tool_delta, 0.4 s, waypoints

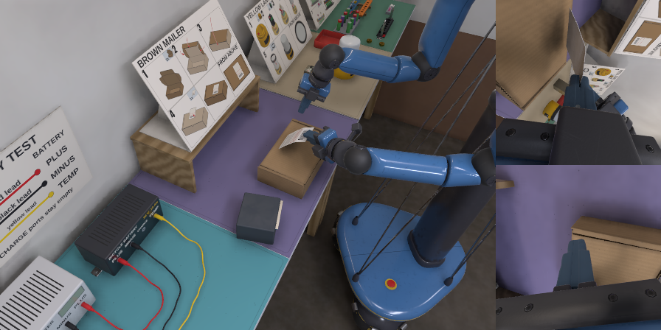R 191 880 1040, -28 96 7, 93 29 -22, 0. L 197 858 884, -45 38 81, -39 -90 21, 0. Base. Camera 1012, 0 75 66, 100 -1 0

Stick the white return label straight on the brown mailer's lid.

R500499501500500500501 L501500501500500500499 B500500500
